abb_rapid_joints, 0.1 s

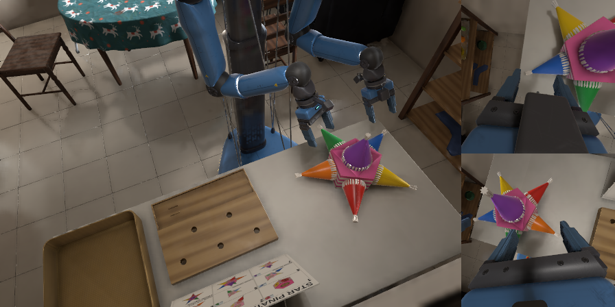R joints -42 0 123 -9 -93 -166, 426 50 269, 47 22 -86, 43 -90 1, 86. L joints 21 -21 127 0 -75 -25, 390 335 188, 47 18 -86, -1 -98 -21, 70. Torso joints 779. Base. Camera 900 -361 1094, -53 11 -84, 35 93 -10
T_ROB_R: MoveAbsJ [-42.2,0.0,122.6,-9.0,-92.5,-166.1], vmax, fine, tool0;
T_ROB_R: g_MoveTo 85.6;
T_ROB_L: MoveAbsJ [21.1,-21.1,126.6,0.1,-75.3,-24.6], vmax, fine, tool0;
T_ROB_L: g_MoveTo 69.7;
Set_torso [778.8];
Set_base [0.0,0.0,0.0];

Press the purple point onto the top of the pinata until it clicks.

Stop;
